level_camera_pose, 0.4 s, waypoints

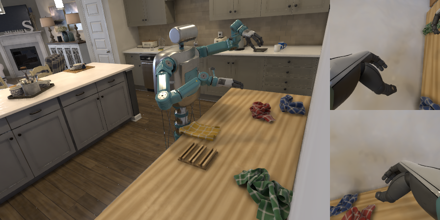R 406 471 1240, 82 49 30, 45 -22 -87, 40, tips 15 20 124, 21 75 125, 4 74 126. L 588 282 1446, 46 83 -30, -14 41 90, 60, tips 15 -10 124, 21 -84 126, 4 -85 125. Base. Camera 1616, -5 43 90, 99 11 0
R602618560582549530545478413040t500500500i500500500m500500500 L647570612546583470486541590060t500500500i500500500m500500500 B500500500

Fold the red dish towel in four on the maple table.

R602621560567567532566466432039 L646606628529594481473527592060i501500500
